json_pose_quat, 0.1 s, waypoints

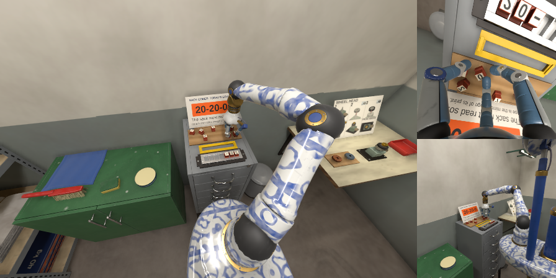R 526 -74 65, -2 1 -100, 17 99 1, 31, tips 0 -40 147, 14 8 147, -13 8 147. Base. Head -10 48. Camera 18 137 604, 66 -12 -74, -18 -98 0
{"arm": {"position": [0.526, -0.074, 0.065], "rotation": [0.012, -0.086, -0.996, -0.005], "gripper": 0.031, "thumb": [0.000, -0.040, 0.147], "index": [0.014, 0.008, 0.147], "middle": [-0.013, 0.008, 0.147]}, "base": [0.000, 0.000, 0.000], "head": [-0.180, 0.830]}

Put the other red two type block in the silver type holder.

{"arm": {"position": [0.556, -0.087, 0.063], "rotation": [0.003, 0.130, -0.992, -0.004], "gripper": 0.030, "thumb": [0.000, -0.039, 0.147], "index": [0.013, 0.007, 0.147]}, "base": [0.000, -0.001, -0.001], "head": [-0.189, 0.821]}
